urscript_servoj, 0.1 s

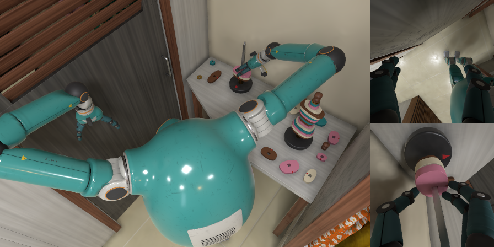R joints 68 100 -88 100 -56 26 65, 476 -454 116, 52 30 -80, -35 93 12, 51, tips 0 -35 145, 12 40 147, -12 27 145. L joints 0 134 24 135 -55 70 -43, 278 282 285, 7 7 -100, -8 -99 -8, 126, tips 0 75 145, 12 -74 147, -12 -74 147. Torso joints 485. Base. Camera -387 74 1113, 55 -11 -82, -34 -93 -10
servoj([1.1818, 1.7527, -1.5284, 1.7475, -0.9767, 0.4535, 1.1415]) # right
rq_move(151) # right
set_thumb([0.000, -0.035, 0.145]) # right
set_index([0.012, 0.040, 0.147]) # right
set_middle([-0.012, 0.027, 0.145]) # right
servoj([0.0015, 2.3411, 0.4182, 2.3495, -0.9574, 1.2138, -0.7575]) # left
rq_move(0) # left
set_thumb([0.000, 0.075, 0.145]) # left
set_index([0.012, -0.074, 0.147]) # left
set_middle([-0.012, -0.074, 0.147]) # left
set_torso([0.485])
set_base([0.000, 0.000, 0.0000])

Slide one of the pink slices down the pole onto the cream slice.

servoj([1.1854, 1.8050, -1.4978, 1.7636, -0.9483, 0.5372, 1.0128]) # right
rq_move(118) # right
set_thumb([0.000, -0.044, 0.145]) # right
set_index([0.012, 0.047, 0.147]) # right
set_middle([-0.012, 0.041, 0.146]) # right
servoj([0.0026, 2.3403, 0.4180, 2.3504, -0.9574, 1.2143, -0.7567]) # left
set_base([0.000, 0.000, -0.0001])
